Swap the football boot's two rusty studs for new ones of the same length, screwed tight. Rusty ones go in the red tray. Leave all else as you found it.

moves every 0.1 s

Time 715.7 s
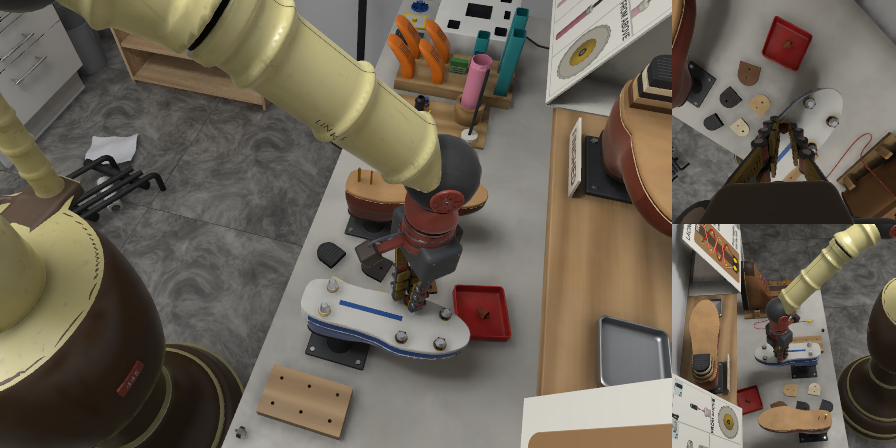C554 R527667337500600500549500413015e443533336

R499498500500442500500
R499498500500442499500
R499498500500442499500
R499498500500442500500
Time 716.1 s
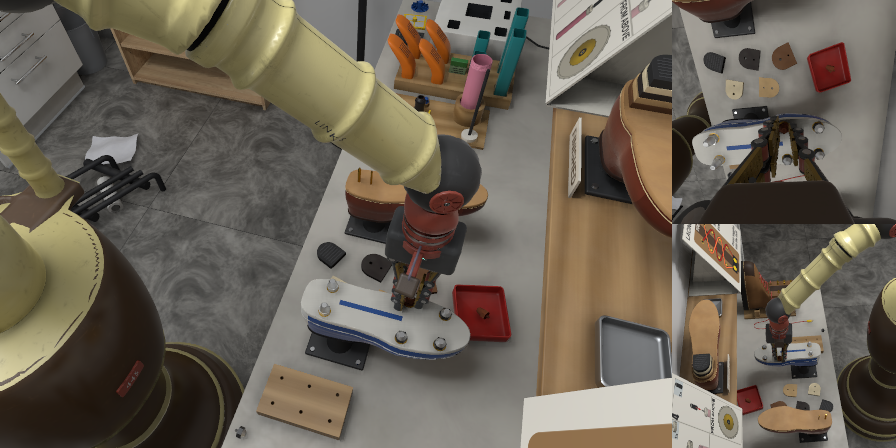C554 R527667337500600500597500475015e443533336

R499498500500441500500
R499498500500441500500
R499498500500442499500
R499498500500442499500
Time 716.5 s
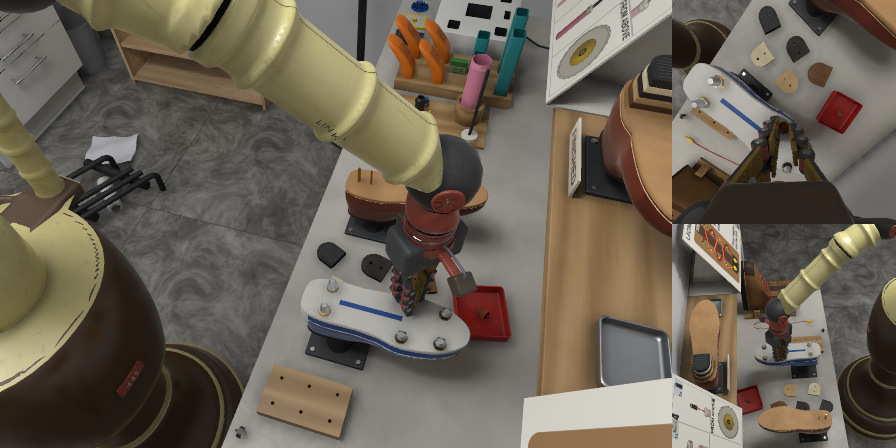C554 R528667337500600500585500553015e443533336

R498498500500442500500
R498498500500442500500
R498497500500446500515
R498498500500464500509
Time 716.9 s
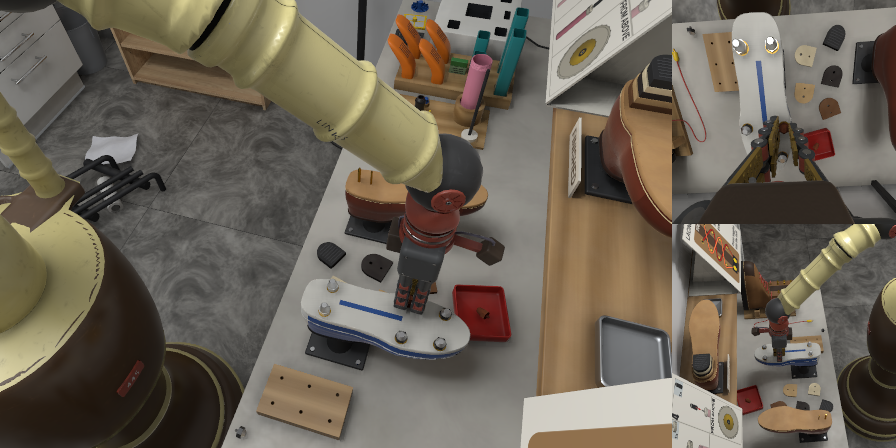C554 R528667337500600500524500597015e443533336

hold
hold
hold
hold
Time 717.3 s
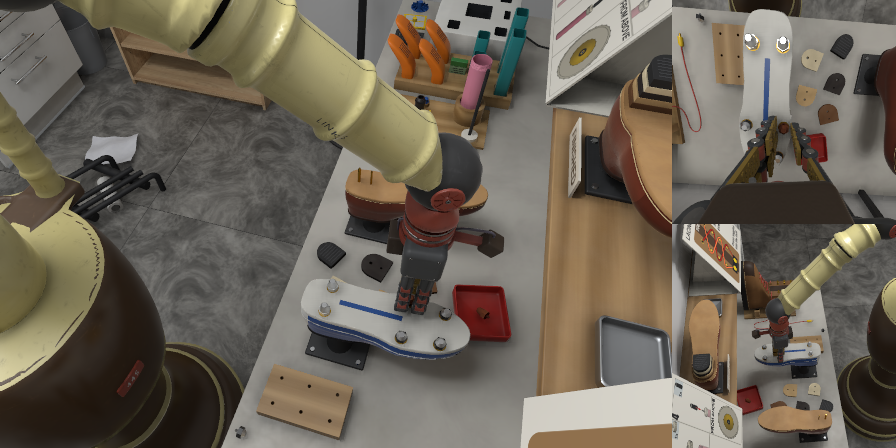C554 R527666337500600500518500598024e443533336

hold
R499498499
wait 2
R499498499501522499500
R499498499501545499500
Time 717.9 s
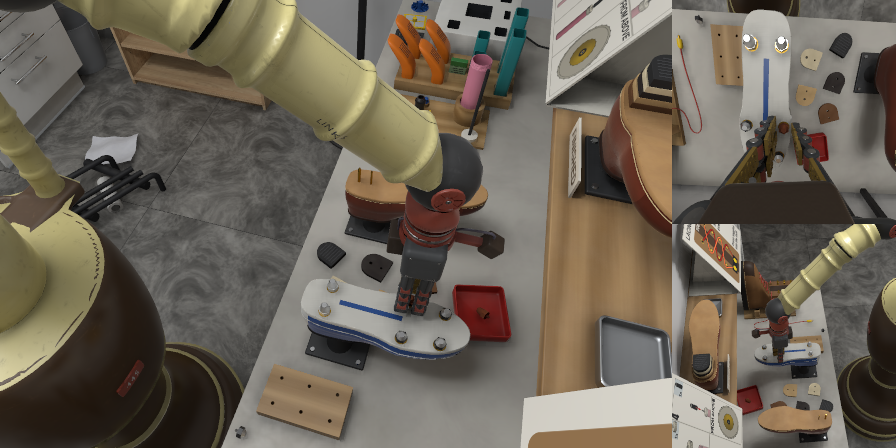C554 R528666337500600500528500596024e443533336

R498498499501557499500
R498498500500558500500
R498498500500558500500
R499498500500558500500
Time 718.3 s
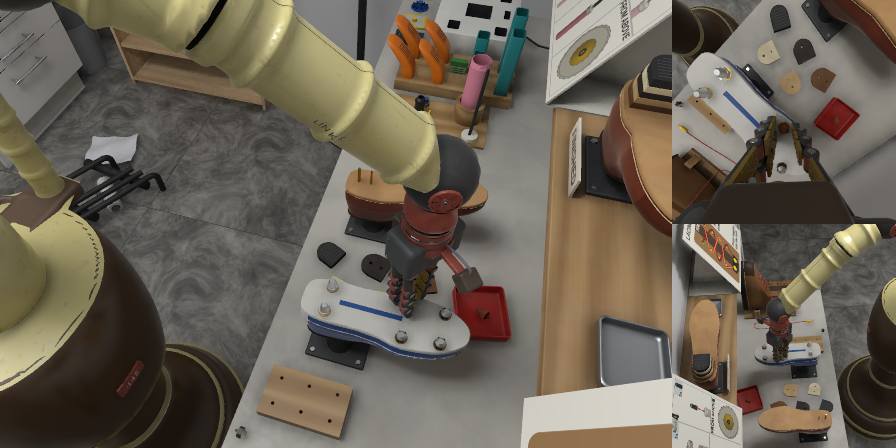C554 R527666337500600500588500547024e442533336

R499498500501558500500
R499498499501558500500
R498498499501558500500
R498499499500558500500
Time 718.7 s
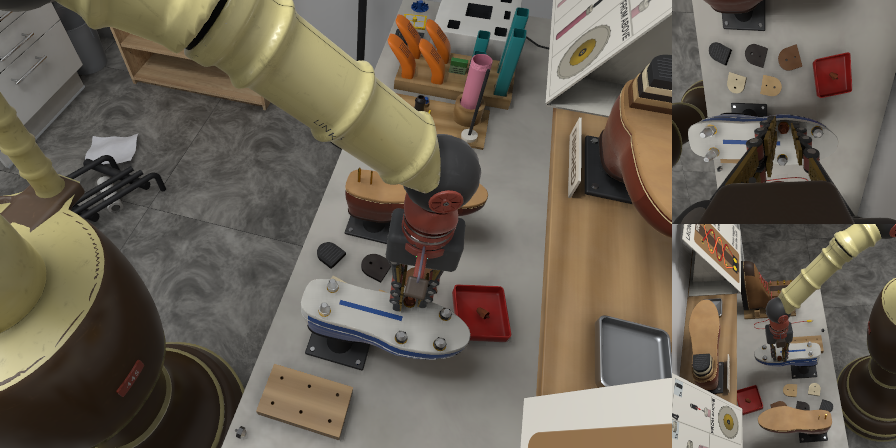C554 R527666337500600500595500468024e442533336

R498499500500559500500
R499498500501559500500
R499498500501558500500
R499498499501558500500
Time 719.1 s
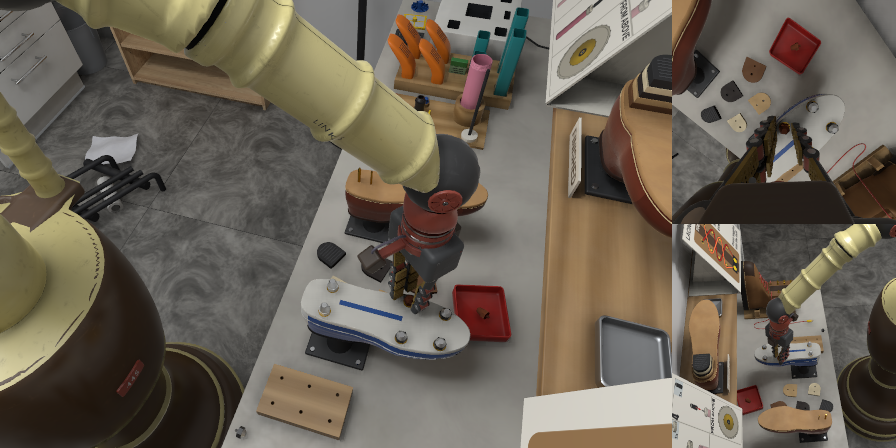C554 R527666337501600500542500409024e442533336

R499498499500558500500
R499498499500558500500
R498498500501558500500
R498499500501558500500
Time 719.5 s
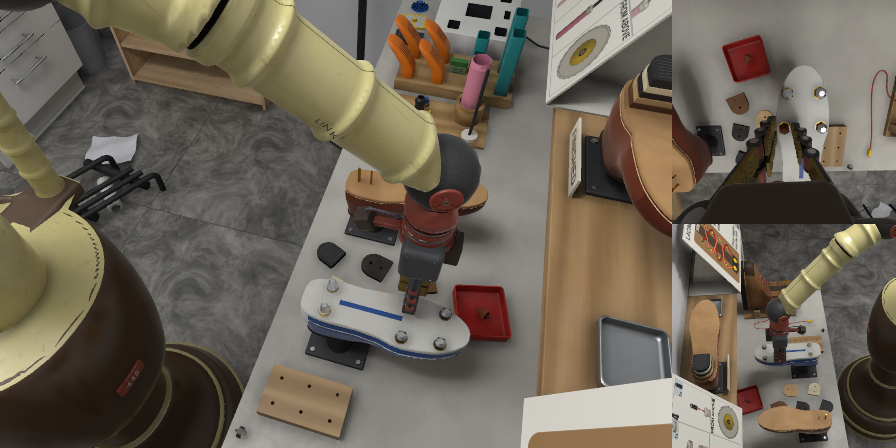C554 R528667337500600500463500407024e443533336

R498498499501558500500
R499498499501558500500
R499498499501558500500
R498499500500558500500
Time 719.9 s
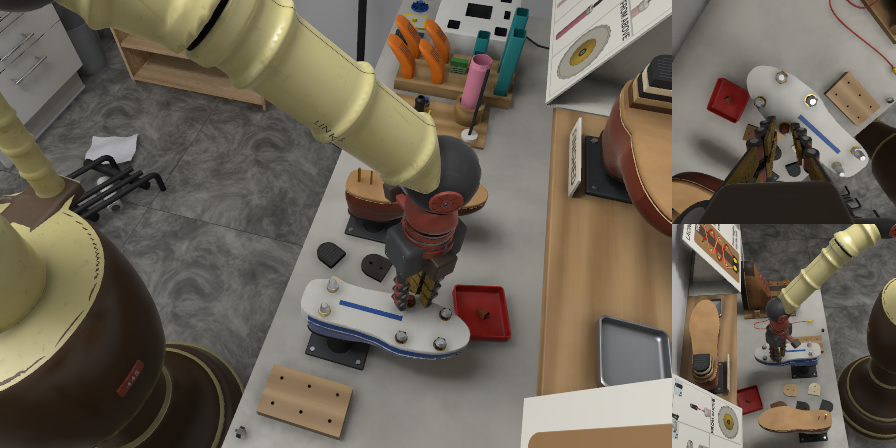C554 R528667337500600501407501462024e443533335

R498499500500558500500
R498498500500559500488
R499498499501559500500
R499498499501554500500
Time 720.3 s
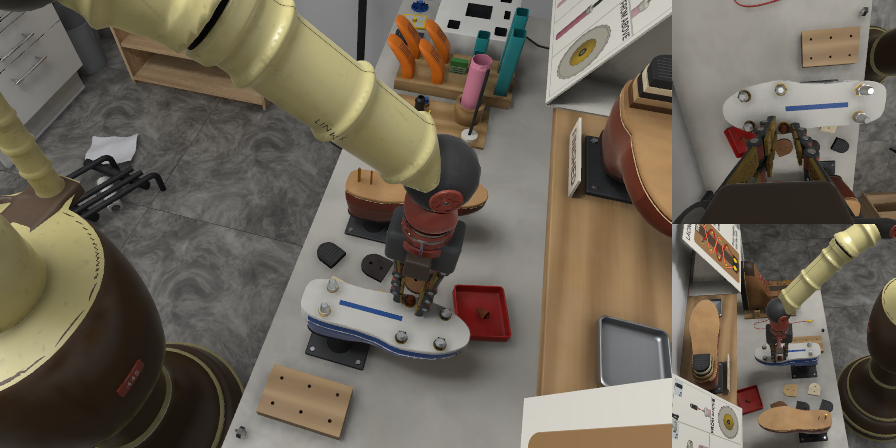C554 R527667337500600500409500542024e443533336

R499498499500535500500
R499498500500511500500
R499498500500480499500
R499498500500457499494
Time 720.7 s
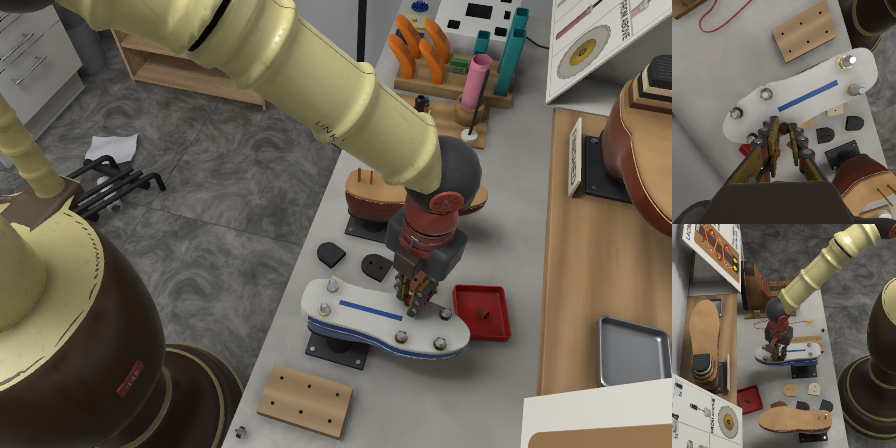C554 R527667337500600500420500560016e443533336

R499498500500444499500
R499498500499441500500
R499498500500442500500
R499498500500442500500
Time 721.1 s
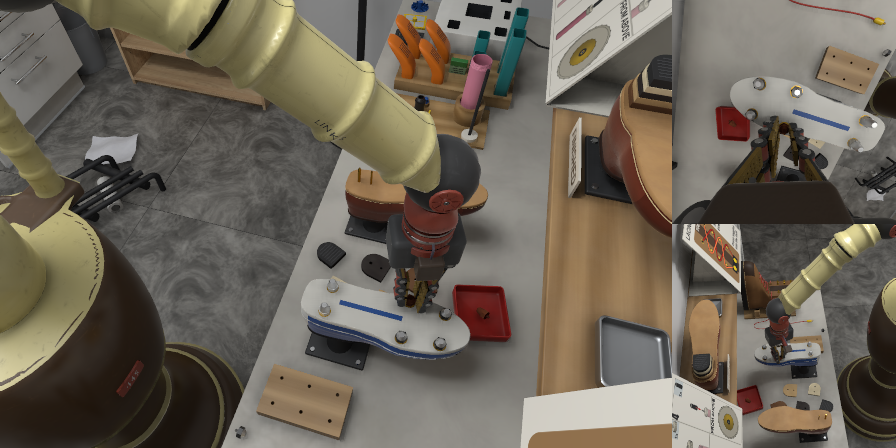C554 R527667337500600500401500485015e443533336

R499498500500442500500
R499498500500442500500
R499498500500442500500
R498498500500442499500
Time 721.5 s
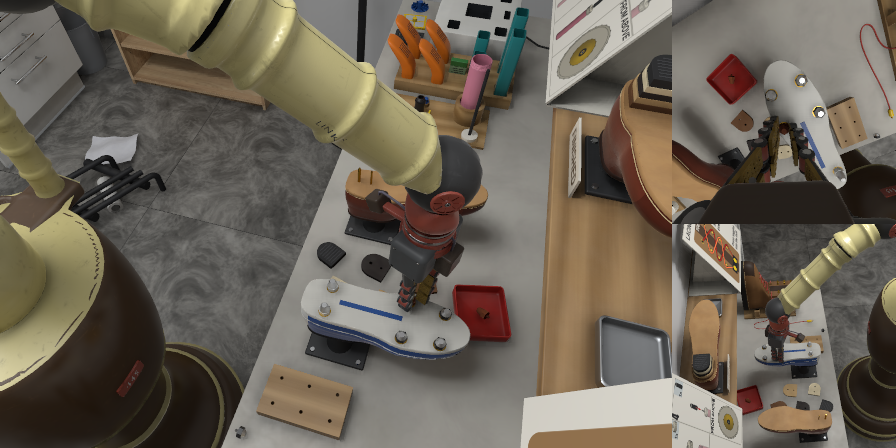C554 R528667337500600500443500418015e443533336

R498498500500441499500
R498498500499441500500
R499498500499442500500
R498498500500442500500
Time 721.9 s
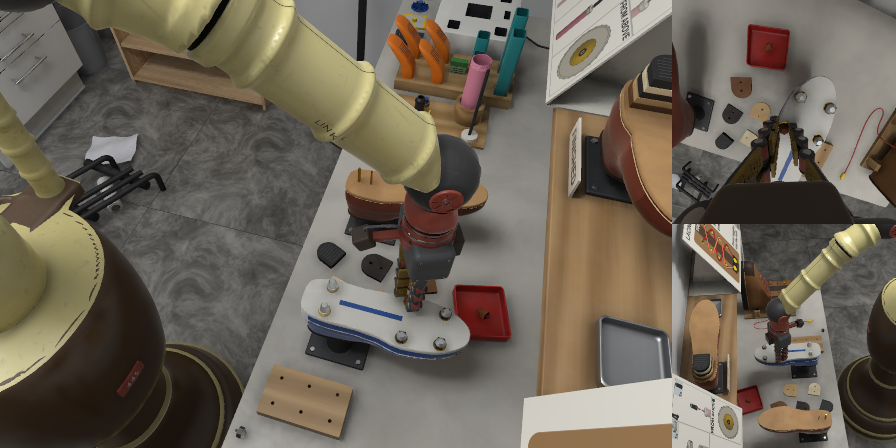C554 R527667337500600500521500402015e443533336

R499498500500442500500
R499498500499442500500
R499497500499442499500
R499497499500441499500
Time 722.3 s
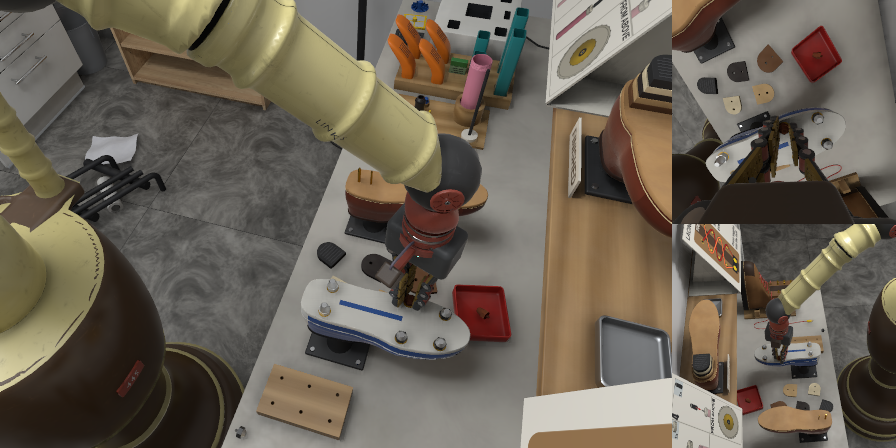C554 R527667337500600500585500447015e443533336

R499497499500441500500
R499497499500442500500
R499497500499442499500
R499497500500442499500
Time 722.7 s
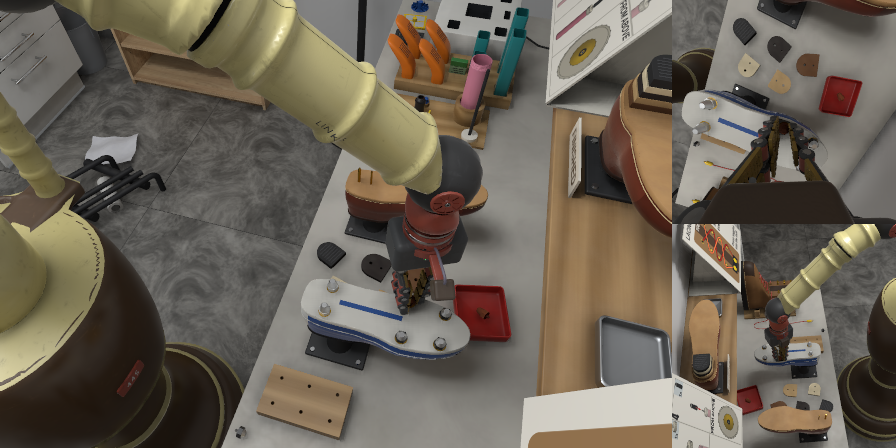C554 R527667337500600500597500525015e443533336

R499497500499442499500
R499497500500442500500
R499497500500441499500
R499497500500445499514
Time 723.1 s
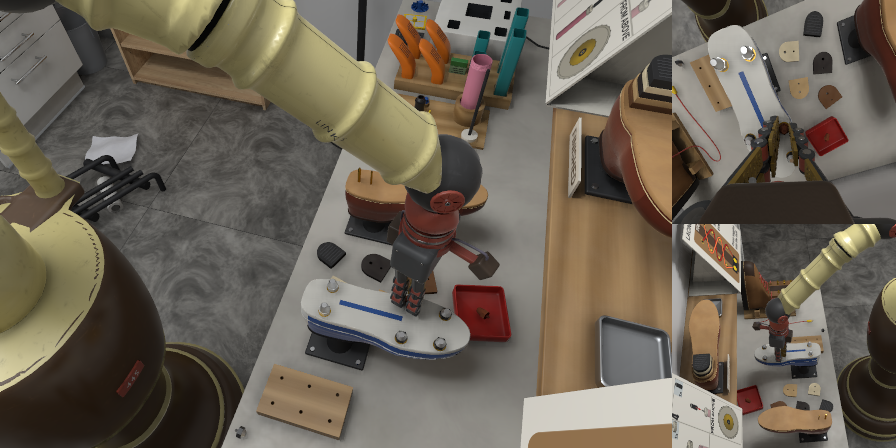C554 R527667337500600500548500588015e443533336

R499497500500464499509
hold
hold
hold
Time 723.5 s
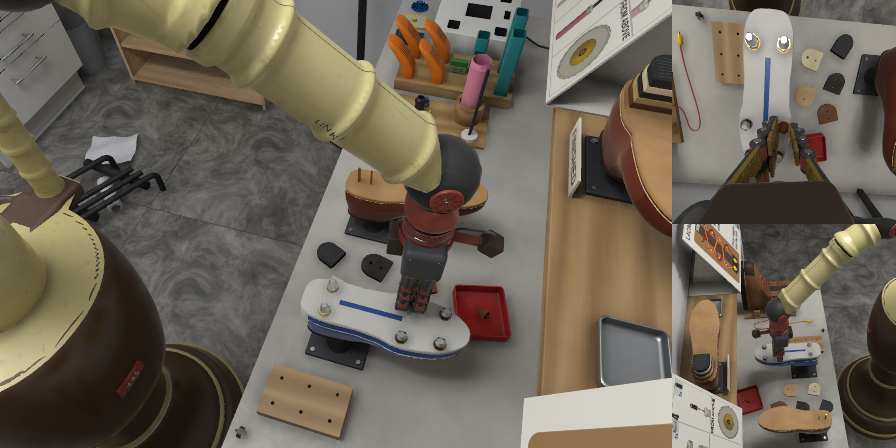C554 R528666337500600500518500598021e442533336

R498499499
R498499498500500500500
hold
hold
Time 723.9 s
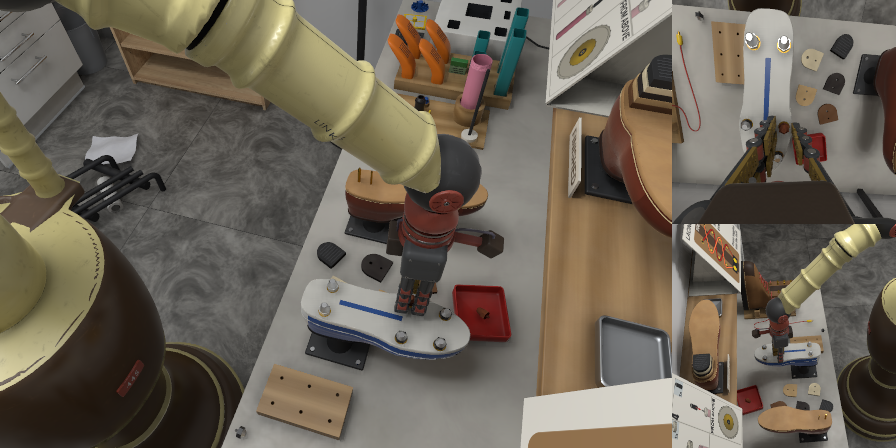C554 R527666337500600500518500598024e442533336

hold
R499498500500522500500
R499498500500545500500
R499498500500557500500
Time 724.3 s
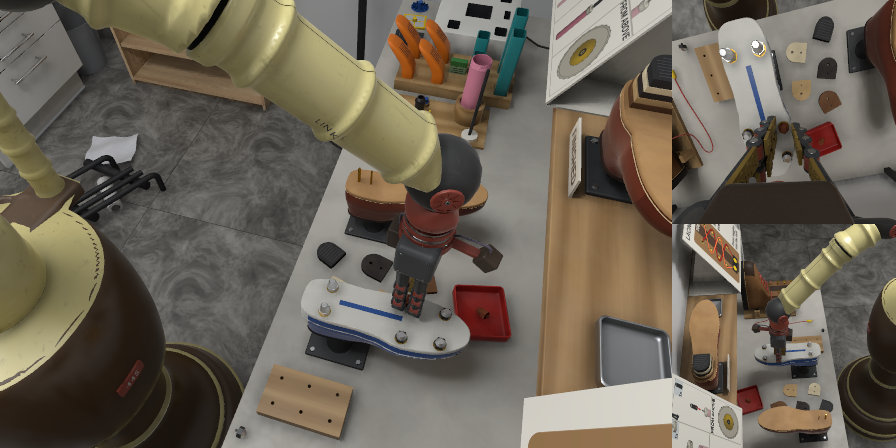C554 R528666337500600500554500584024e443533336

R498498500500558500500
R498498500500558500500
R498498499500558500500
R499498499501558500500
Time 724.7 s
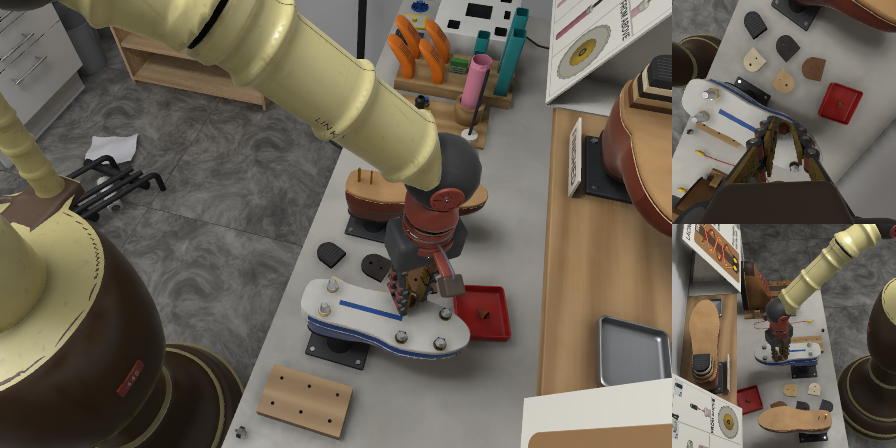C554 R527666337500600500598500519024e443533336

R499498499501558500500
R499498499500558500500
R498499500500558500500
R499499500500558500500
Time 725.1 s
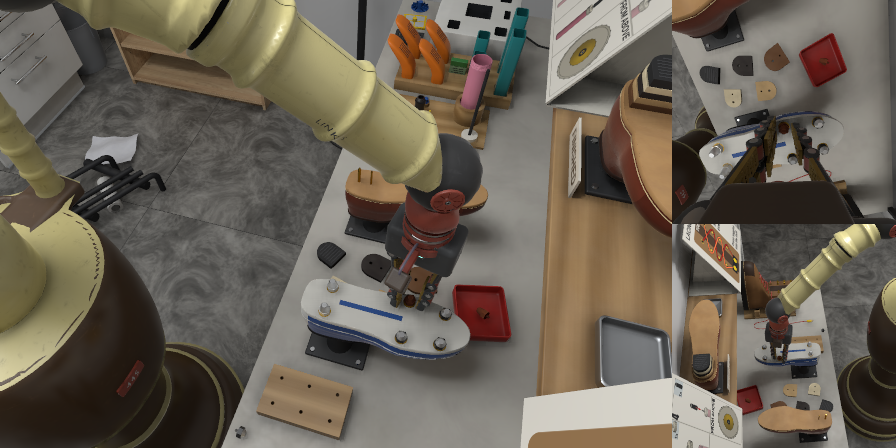C554 R527666337500600500582500442024e443533336

R498498500500558500500
R499498499500558500500
R498498499500558499500
R499498499500558499500
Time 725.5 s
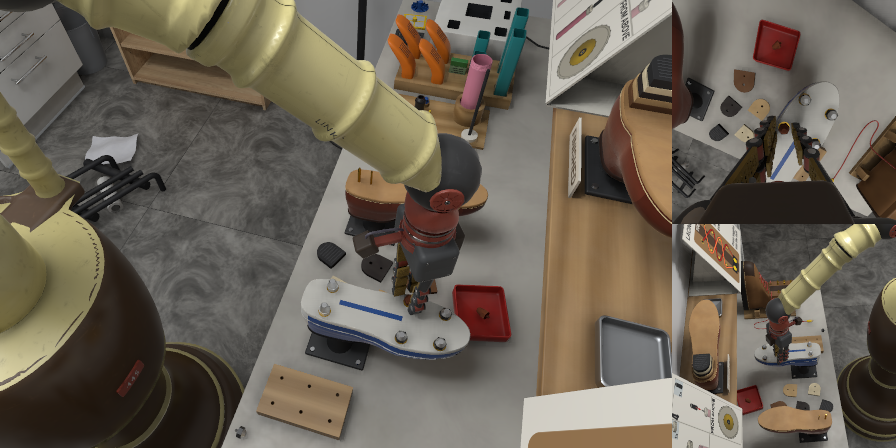C554 R527667337500600500515500401024e443533336

R498498500501557500500
R499498500501557500500
R499498499501558500500
R499498499500558500500
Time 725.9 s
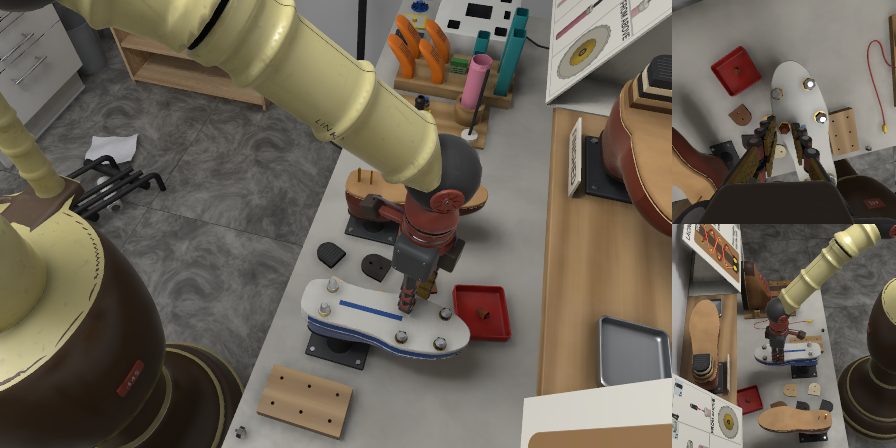C554 R528666337500600500439500421024e443533336

R498498499500558500500
R498498500500558500500
R498498500500558500500
R499498500500558500500
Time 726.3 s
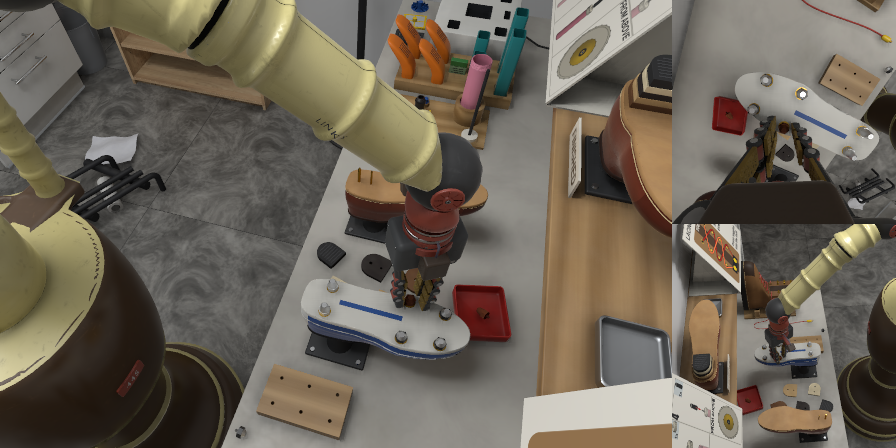C554 R527666337499600500401499489024e443533336

R499498499500558499500
R499498499501558499500
R498498499501554499500
R498498500500535500500
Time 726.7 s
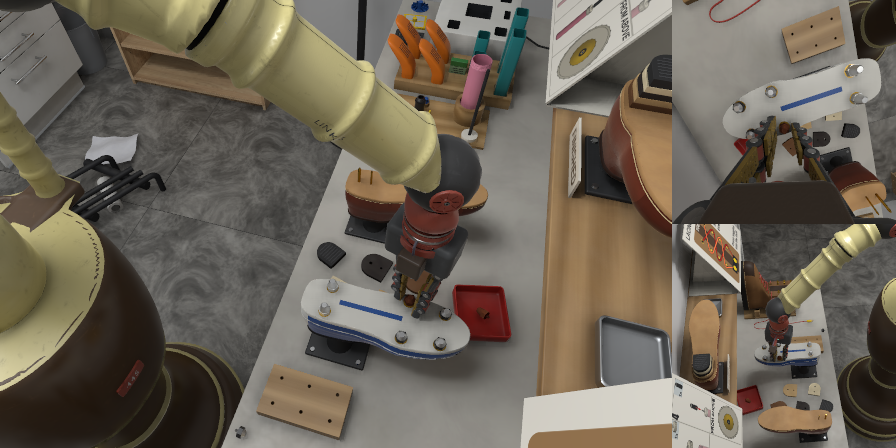C554 R527666337500600500421500561024e442533336

R498498500500515500500
hold
R499498499500500500476
R499498499500499500500
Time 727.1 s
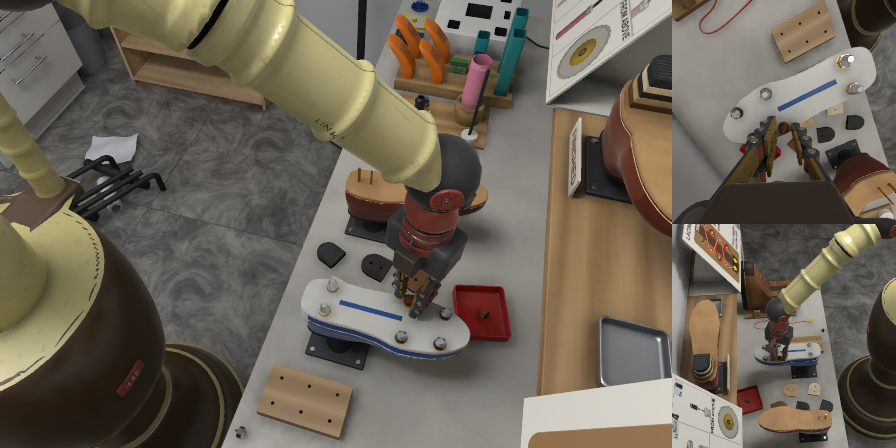C554 R527666337500600500425500566024e443533336

hold
hold
hold
hold
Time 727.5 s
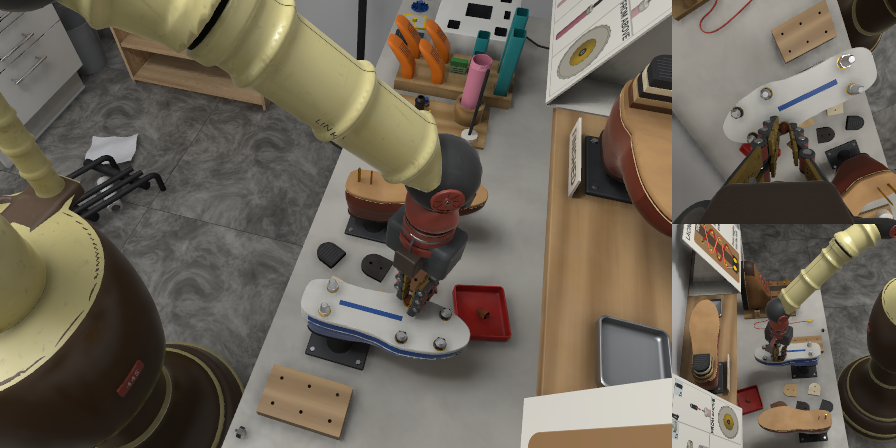C554 R527666337500600500424500565016e443533336

hold
hold
hold
hold
